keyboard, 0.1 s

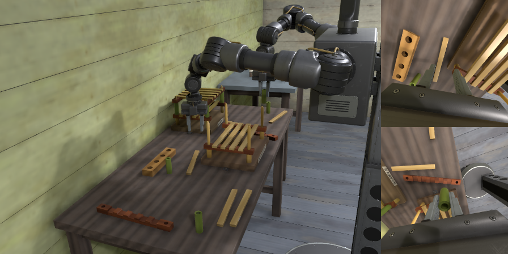R 340 490 1638, 0 100 0, 89 0 -46, 23. L -10 562 1408, 0 100 0, 99 0 -15, 44. Base. Camera 715, -2 37 93, 100 6 0

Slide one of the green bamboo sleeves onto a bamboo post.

R> a6 r8 s21 x23 L> a17 r1 s14 q1
